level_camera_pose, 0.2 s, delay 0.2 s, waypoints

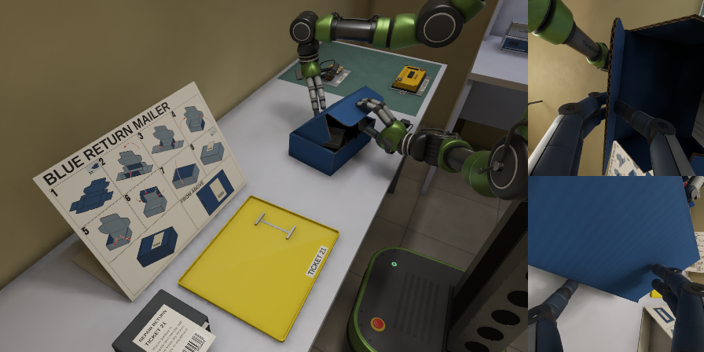R 167 553 927, 18 70 -69, -11 -69 -72, 103, tips 0 -62 145, 12 57 147, -12 58 147. L 268 498 849, -69 -41 60, -31 91 27, 0, tips 0 4 141, 12 -10 147, -12 -10 147. Base. Camera 667, 1 66 75, 100 -1 0
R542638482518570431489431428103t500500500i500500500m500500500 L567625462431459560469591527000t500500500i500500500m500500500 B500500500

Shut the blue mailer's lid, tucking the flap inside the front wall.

R542639482517569429488430429086t500507501 L566632463426479564484598514000t500500499i500499500m500499500
